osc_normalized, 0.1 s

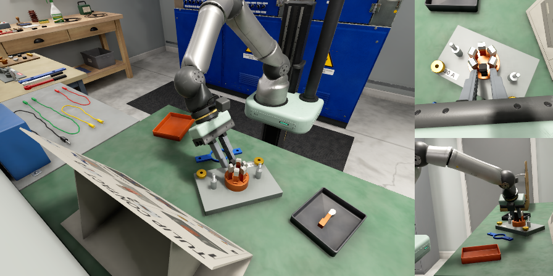R 630 120 83, 8 58 -81, 99 -14 0, 19. Camera 993 332 486, -63 -48 -62, -59 80 -2

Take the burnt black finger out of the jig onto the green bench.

[0.004, 0.001, 0.000, 0.000, 0.000, 0.000, 0.99]
